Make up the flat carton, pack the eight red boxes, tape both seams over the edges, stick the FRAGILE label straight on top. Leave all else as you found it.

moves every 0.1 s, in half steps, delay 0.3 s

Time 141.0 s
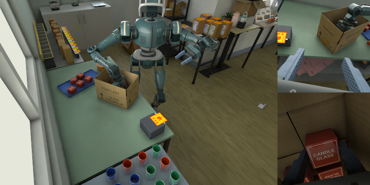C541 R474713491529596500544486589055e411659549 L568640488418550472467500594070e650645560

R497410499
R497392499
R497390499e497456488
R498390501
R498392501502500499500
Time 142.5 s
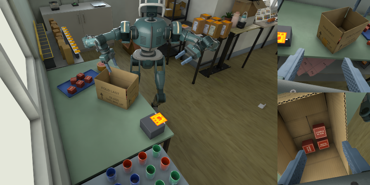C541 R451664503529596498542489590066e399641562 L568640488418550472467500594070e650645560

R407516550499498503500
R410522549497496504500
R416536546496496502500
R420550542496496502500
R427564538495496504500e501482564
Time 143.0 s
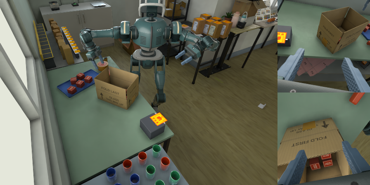C541 R425669516527596496539492592066e392635588 L568640488418550472467500594070e650645560

R431574537495496504500
R433576536496494502500
R433580536497494504500
R437580534495496504500
R440574532495496503500
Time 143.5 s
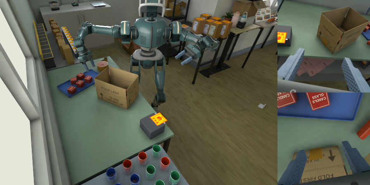C541 R407684526526596494536496593066e392631603 L568640488418550472467500594070e650645560

R463544520
hold
R501500502501500502500
hold
R502504499
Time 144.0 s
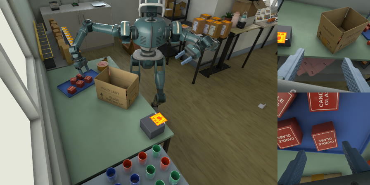C541 R393701533525596491533500594066e393628608 L568640488418550472467500594070e650645560

R512526497
R522548496500498500500
R517558499
R506554499
R500532500
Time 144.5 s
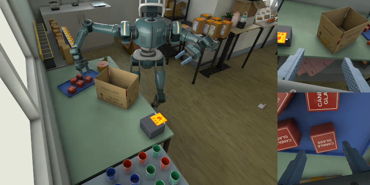C541 R396706532525597492532500595066e392628607 L568640488418550472467500594070e650645560

hold
hold
R500500500500500500479
hold
hold
hold
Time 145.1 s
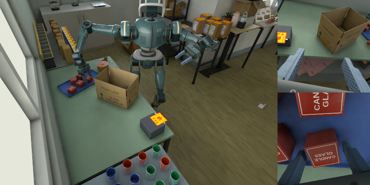C541 R396714532525597492532500595066e392630604 L568640488418550472467500594070e650645560

hold
hold
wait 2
R502454499
R506408495
R517394485498502501500
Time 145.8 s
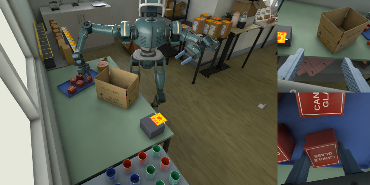C541 R396714532525597492532500595048e392630604 L568640488418550472467500594070e650645560

R531404472496504502500
R540410463496506502500
R548412460496504500500
R549412459496504500500
R553414458496504500500
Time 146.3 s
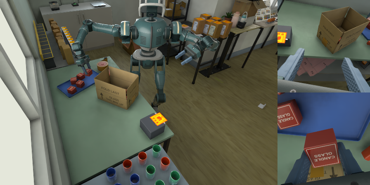C541 R403688527523597489535502594048e393628607 L568640488418550472467500594070e650645560

R556424454496504502500
R559438450496504502500
R565454445496504500500
R572470442496504500500
R580484436496504502500e510522407
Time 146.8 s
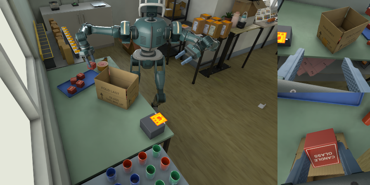C541 R417667515521597485538506592048e391633595 L568640488418550472467500594070e650645560

R583494432496504502500e519520405
R585498431e525518407
R586502433497502499500
R585500431496504500500
R583500432496504502500
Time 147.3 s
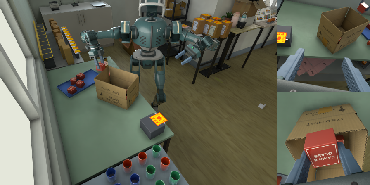C541 R437662500519596481541510591048e394638575 L568640488418550471467500594070e650645560

R581502433496504502500
R578512439496502502500
R557538456496502502500
R531568472
R512592488
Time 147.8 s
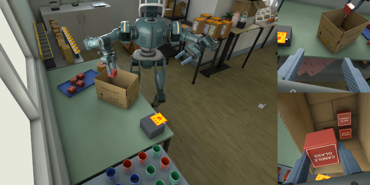C541 R460663482518596478544512589048e407641550 L568640488418550471467500594070e650645560

R503604496
R499608498
R499608498e495534518
R501602497e498530514
R500600500e502532510
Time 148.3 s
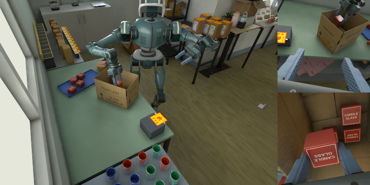C541 R467688476517596477544514589048e411651546 L568640488418550472467500594070e650645560

R500580500
R500558500
R500532500
R500510500
hold
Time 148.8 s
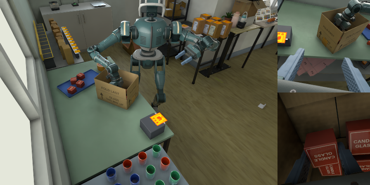C541 R467711476517596477544514589048e412658548 L568640488418550472467500594070e650645560

hold
R500500500500500500500
hold
hold
hold
R500500500500500500507
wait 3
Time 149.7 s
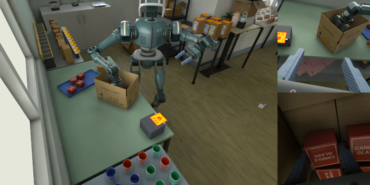C541 R467713476518595476544514589048e412659549 L568640488418550472467500594070e650645560

R500484500
R498442501
R499406503
R499392503
R499390503
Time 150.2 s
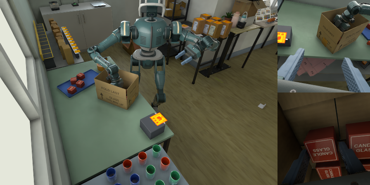C541 R467707476518595476544514589055e412657548 L568640488418550472467500594070e650645560

R501392502
R499392503
R497396504e506456484
R485410511503500501504e499460494
R463442529504500505500e484472514
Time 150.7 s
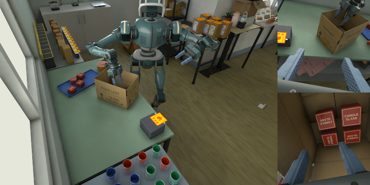C541 R467680477518595476544514589055e411650546 L568640488418550472467500594070e650645560

R440472546505502506500
R422494559508502507500
R412508566509502509500
R411512568509502509500
R412510568509502509500
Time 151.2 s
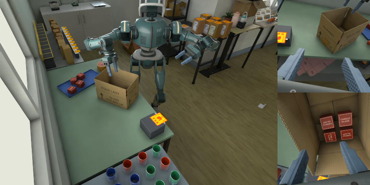C541 R454663486513597480544512589059e406641551 L568640488418550472467500594070e650645560

R410510567509502509500
R412512566511502508500
R412512568509502509500
R413518565509502509500
R417530563510502511500
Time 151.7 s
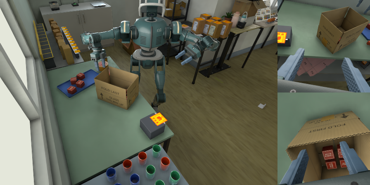C541 R432666502505599486545510589059e396639569 L568640488418550472467500594070e650645560

R420542560512502512500
R423552558512502512500
R425560557512502512500
R427564556512502512500
R429564555511504515500e503488540
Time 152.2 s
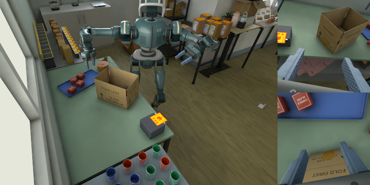C541 R409674519496600496546506589059e391634591 L568640488418550472467500594070e650645560

R429566555511504515500
R428564554512502512500
R427566556512502512500
R440554546510502511500
R469528523
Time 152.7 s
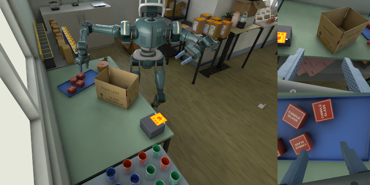C541 R388692535484598507548502588059e392630604 L568640488418550472467500594070e650645560

R492506506502500504500
hold
hold
R490526507
R479550512
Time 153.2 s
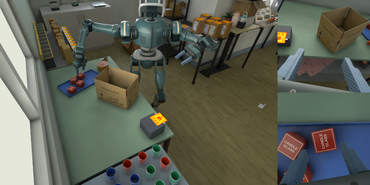C541 R378701542477597513549500587059e393627607 L568640488418550472467500594070e650645560

R483560510
R495554503
R502534499
hold
hold
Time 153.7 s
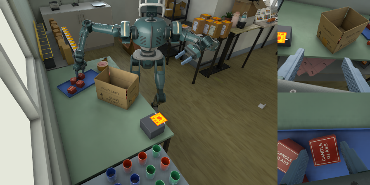C541 R375713544478597513549500587059e392628605 L568640488418550472467500594070e650645560

R500498500500500500487
hold
R500500500
hold
hold
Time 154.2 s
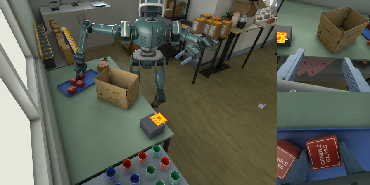C541 R375714544477597513549500587049e392629604 L568640488418550472467500594070e650645560

R500500500500500500497
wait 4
R499500503
hold
hold
hold
Re499510503
hold
Re499518507
R500500500
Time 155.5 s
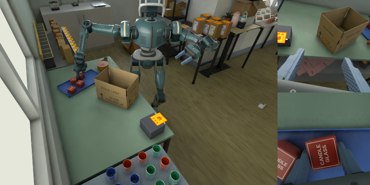C541 R375714544477597513549500587048e392628604 L568640488418550472467500594070e650645560

Re499518507
Re499520507
Re499520507
Re499518507
Re502520508 Le500504500
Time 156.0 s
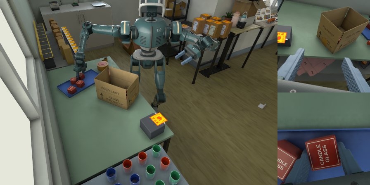C541 R375714544478597513549500587048e392632606 L568640488418550472467500594070e650645560

Re502520508 Le501500502
R498498501e503520507
Re503520505
Re503522505
R502476499
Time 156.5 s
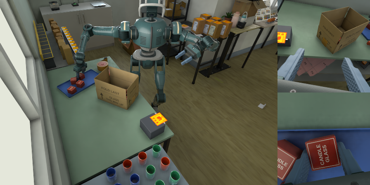C541 R375714544478597513549500587048e392639609 L568639488418550472467500594070e650645560

R505432497e504514514
R518408492e502508504
R540412477502500499500e496496482
R559422466504500498500e492488460
R569426459505500497500e490484451
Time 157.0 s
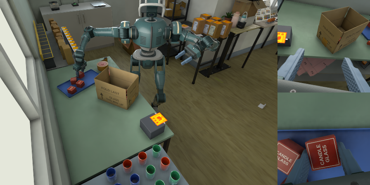C541 R376704544478597512549500587048e393643611 L568639488418550472467500594070e650645560

R574430459505498497500
R575432458505498496500
R574432456
R574432456504498498500
R577436457505498497500e507456426 Le502500499
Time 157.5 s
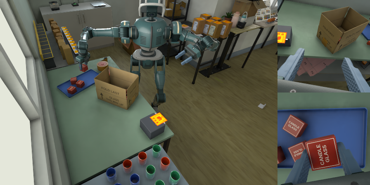C541 R391685535479596515548497588048e392640601 L568640488418550472467500594070e650645560

R579442456e514442427
R578452455504500498500e520440429
R584468452503498496500
R591482449503498496500
R593492448503498496500
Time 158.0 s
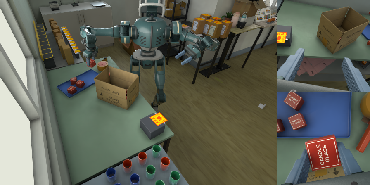C541 R414666523480596519547492588048e395625577 L568640488418550472467500594070e650645560

R595496444
R594500445503500496500
R594502447e560474421
R593504448502498499500e564476428
R577522457502498499500e554490441
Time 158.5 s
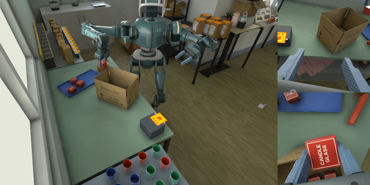C541 R437662510482596521545489589048e404616559 L568640488418550471467500594070e650645560

R549552473e532512461
R523580487e511528477
R507600497499500498500e500536487
R500606500e496540491
R498610501e498544490
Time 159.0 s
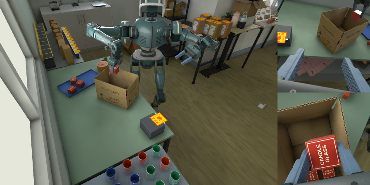C541 R459670498483596524545486588048e419615540 L568640488418550472467500594070e650645560

R499608503
R499604503500498500500
R499590503
R498570501
R500544500
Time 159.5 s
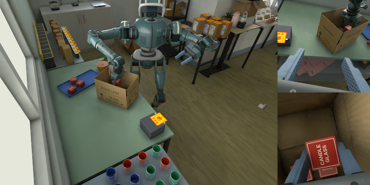C541 R460700498483596524545486588048e420627537 L568640488418550472467500594070e650645560

R500518500
hold
R500504500
hold
R500500500
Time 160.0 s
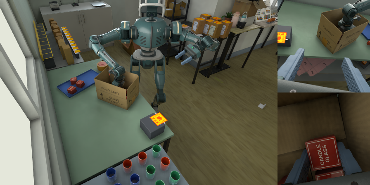C541 R460713499483596524544486589048e421632535 L568640489418550472467500594070e650645560

hold
hold
hold
R500500500500500500500
hold
hold
hold
R500500500500500500507
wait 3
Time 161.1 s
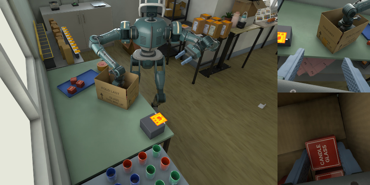C541 R459713499482596524544486589053e421632535 L568640488418550472467500594070e650645560

R500490500
R500452500499500498500
R501414497
R501396497
R502394499e495454513
R500396500e499454512
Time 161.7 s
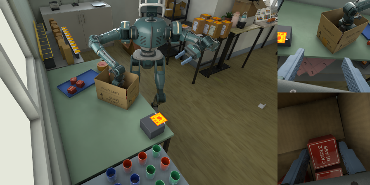C541 R460708499483596523544486589055e420630536 L568640488418550472467500594070e650645560

R499394498e502456510
R497396499e504458509
R490404498500500500511e502466510
R468432497e491478518
R440460499e478488528
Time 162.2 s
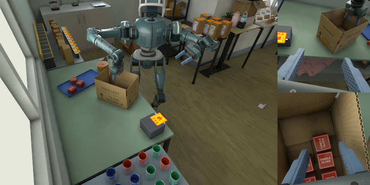C541 R460679498483596523544486589055e418618540 L568640488418550472467500594070e650645560

R414486501499500503500
R401504500497498504500
R392512500497498504500
R392512500496498502500
R394510499496498502500
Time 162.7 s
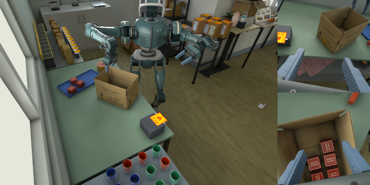C541 R445663497483596522544487589066e411615548 L568640488418550472467500594070e650645560

R396512500497498504500e475512536
R396520500497498504500e479514530
R402528499495498503500e480514529
R410542500495498503500e483520521
R414552501497498504500e486524518
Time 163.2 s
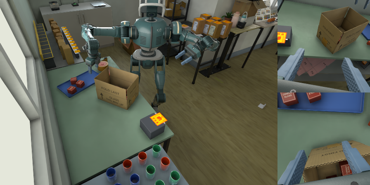C541 R418666497481596519542490590066e404619557 L568640488418550472467500594070e650645560

R420564500497498504500e489526514
R426572497495496504500e492524511
R427576499495496503500e493526508
R427576499495498503500e496520506
R428576498495498503500
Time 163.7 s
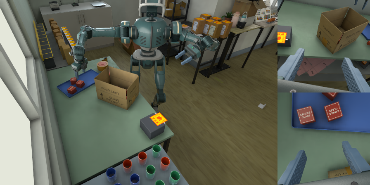C541 R394679497479597516541494591066e400624563 L568640488418550472467500594070e650645560

R437568498495498503500
R462542500
R488512499
hold
hold
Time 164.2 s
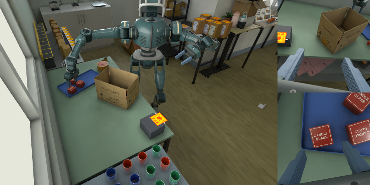C541 R374699496477597511539499592066e399631562 L568640488418550472467500594070e650645560

hold
R498504501
R490526507
R481548511
R485558509
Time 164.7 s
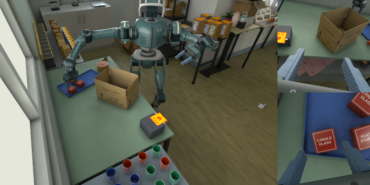C541 R373701496477597510539500592066e399632562 L568640488418550472467500594070e650645560

R496554502
R502534499
hold
hold
R500498500500500500480
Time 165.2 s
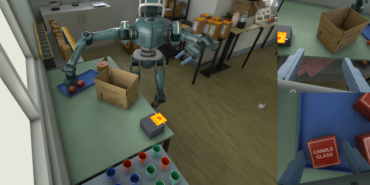C541 R370714497477597510539500592066e400636561 L568640488418550472467500594070e650645560

hold
hold
hold
hold
hold
R502456499
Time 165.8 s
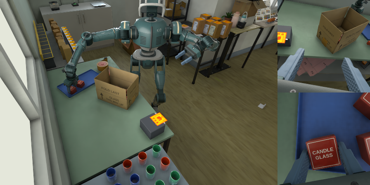C541 R370714498477597510539500592048e400636561 L568640488418550472467500594070e650645560

R506414499
R523402498498500501500e491466519
R541408494496502502500
R555416490496502502500
R563420488496502502500
R565422487496504502500
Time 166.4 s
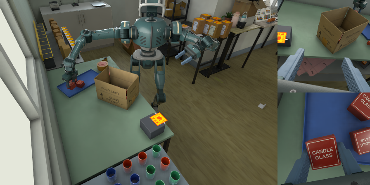C541 R374697497476597509539501592048e398630565 L568640488418550472467500594070e650645560

R567422486496504502500
R569426487496502502500
R571432487496502502500e513470481
R577442486496502502500e516470477
R584456485496502502500e519474474
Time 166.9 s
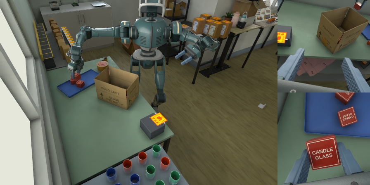C541 R389677494475597506541505591048e398625566 L568640488418550472467500594070e650645560

R589474483e522476467
R595488482497502499500
R602496481496502500500
R602500481
R604500482498502501500
